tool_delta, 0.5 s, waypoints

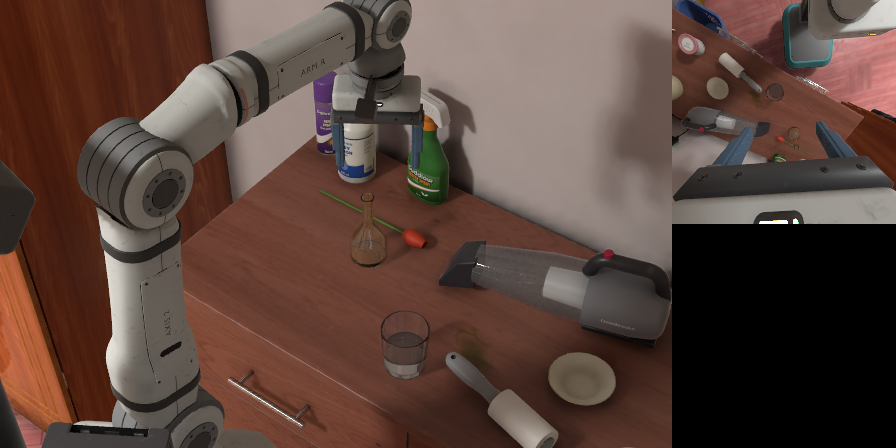R 20 976 1161, 0 100 0, -100 0 8, 90. Camera 2227, -3 69 73, 100 4 0

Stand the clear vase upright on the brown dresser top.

R357522633500500470482
